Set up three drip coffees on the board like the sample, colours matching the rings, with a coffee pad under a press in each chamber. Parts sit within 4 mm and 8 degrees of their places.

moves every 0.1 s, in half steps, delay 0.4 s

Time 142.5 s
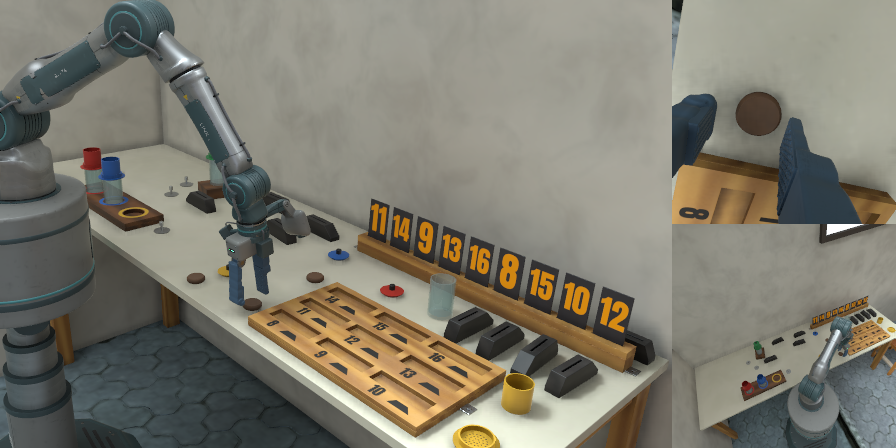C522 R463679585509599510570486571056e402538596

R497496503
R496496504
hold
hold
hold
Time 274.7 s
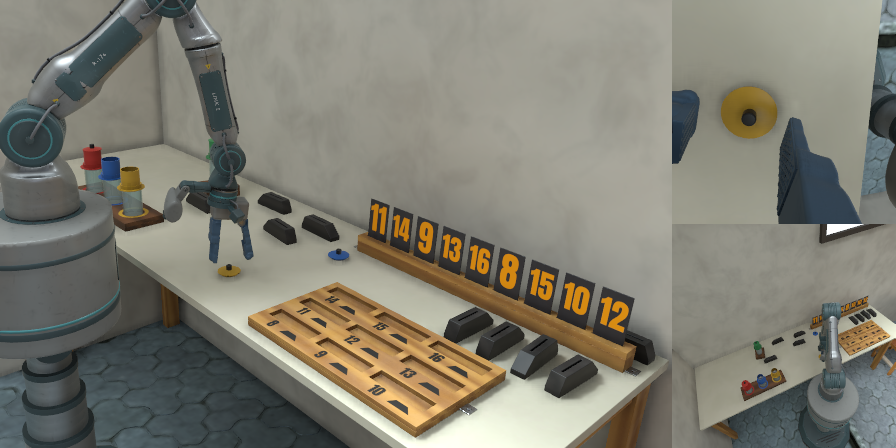C522 R433676619487599496407486466068e414521614

R497526501
R496522499
R496516499
R498510499
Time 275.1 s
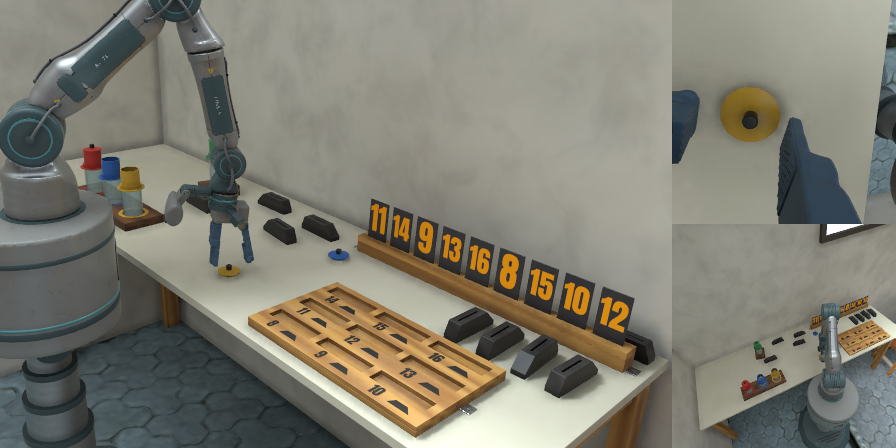C522 R433679620487599496407486466068e416523615

hold
hold
hold
hold
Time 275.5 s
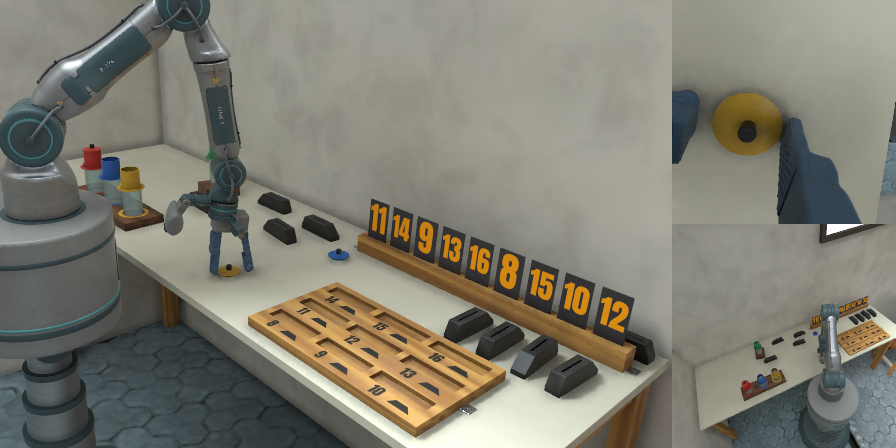C522 R432684619487599495407486466068e420528616

R497500503
hold
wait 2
R497500501499498502484
hold
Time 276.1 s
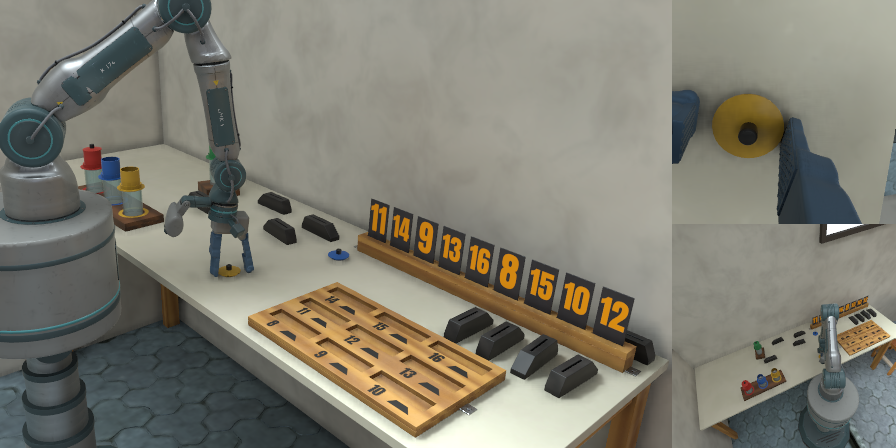C522 R433685620488599496407487466068e420528616

hold
hold
R492502499
R492502499499500502497
hold
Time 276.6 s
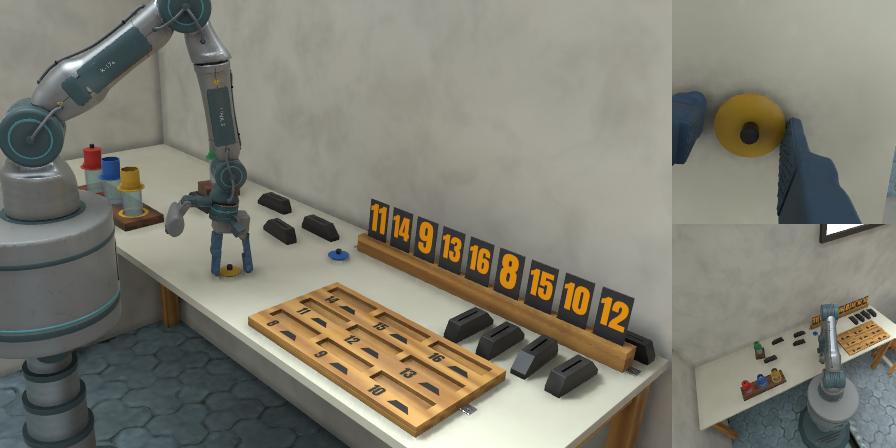C522 R433685620488599496407487466063e420528617

hold
hold
R494490500
R494476500
